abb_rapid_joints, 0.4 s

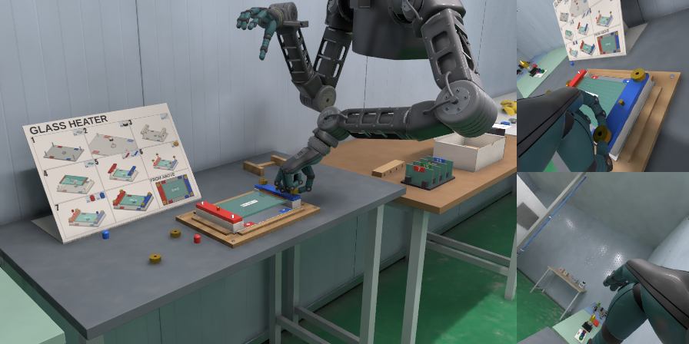R joints 10 6 -27 141 28 -64 -6, 419 42 448, 46 54 -70, 44 54 71, 96, tips 15 -12 123, 21 106 124, 4 106 125, -13 107 122. L joints 5 52 -58 124 -6 -65 72, 345 174 49, -1 1 -100, -100 3 1, 8, tips 15 -31 107, 25 -62 107, 7 -45 63, -10 -43 56. Torso joints 527. Base. Camera 746 1420 546, -22 -92 -31, -97 24 0
T_ROB_R: MoveAbsJ [10.1,6.2,-27.3,141.3,27.8,-64.2,-5.9], vmax, fine, tool0;
T_ROB_R: g_MoveTo 96.0;
T_ROB_R: Set_thumb [15.0,-12.0,123.1];
T_ROB_R: Set_index [21.1,105.7,124.2];
T_ROB_R: Set_middle [4.0,106.3,125.3];
T_ROB_R: Set_ring [-12.5,106.7,121.6];
T_ROB_L: MoveAbsJ [4.6,52.0,-58.2,124.4,-5.9,-65.3,71.7], vmax, fine, tool0;
T_ROB_L: g_MoveTo 7.6;
T_ROB_L: Set_thumb [14.8,-30.7,106.5];
T_ROB_L: Set_index [24.6,-61.5,107.5];
T_ROB_L: Set_middle [6.7,-45.0,63.2];
T_ROB_L: Set_ring [-10.0,-43.5,55.6];
Set_torso [526.7];
Set_base [0.0,0.0,0.0];

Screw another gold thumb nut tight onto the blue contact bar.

T_ROB_R: MoveAbsJ [10.2,6.2,-27.2,141.3,27.8,-64.3,-5.9], vmax, fine, tool0;
T_ROB_L: MoveAbsJ [24.0,63.4,-72.6,119.6,28.7,-33.8,23.0], vmax, fine, tool0;
T_ROB_L: g_MoveTo 0.0;
T_ROB_L: Set_thumb [19.7,-39.3,101.7];
T_ROB_L: Set_index [19.7,-51.8,102.6];
T_ROB_L: Set_middle [6.7,-45.0,62.3];
T_ROB_L: Set_ring [-9.9,-43.5,55.5];
Set_base [0.1,0.1,0.0];
